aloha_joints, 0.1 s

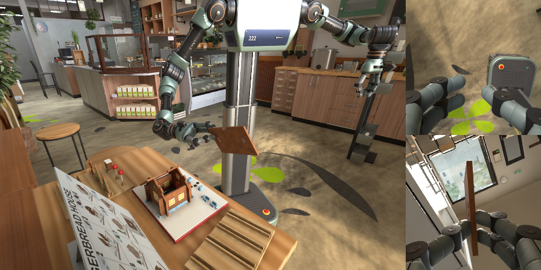R joints -17 37 71 -16 62 -24, 460 -371 282, 79 59 15, -61 73 31, 0, tips 0 -9 145, 12 8 147, -12 8 146. L joints -13 72 128 68 -91 125, 350 380 332, 0 0 -100, -1 -100 0, 17, tips 0 18 146, 12 -17 147, -12 -17 146. Torso joints 891. Base. Camera 1005 -550 546, -88 24 -42, 27 96 -2
[-0.228, 1.248, 2.233, 1.179, -1.580, 2.188, 0.14, 0.000, 0.018, 0.146, 0.012, -0.017, 0.147, -0.012, -0.017, 0.146, -0.290, 0.651, 1.245, -0.282, 1.086, -0.412, 0.00, 0.000, -0.009, 0.145, 0.012, 0.008, 0.147, -0.012, 0.008, 0.146, 0.891, 0.000, 0.000, 0.000]

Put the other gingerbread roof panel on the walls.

[-0.228, 1.248, 2.232, 1.179, -1.580, 2.187, 0.14, 0.000, 0.019, 0.146, 0.012, -0.017, 0.146, -0.012, -0.017, 0.146, -0.342, 0.594, 1.276, -0.140, 0.987, -0.500, 0.00, 0.000, 0.011, 0.134, 0.012, -0.008, 0.138, -0.012, -0.007, 0.139, 0.891, 0.000, 0.000, 0.000]
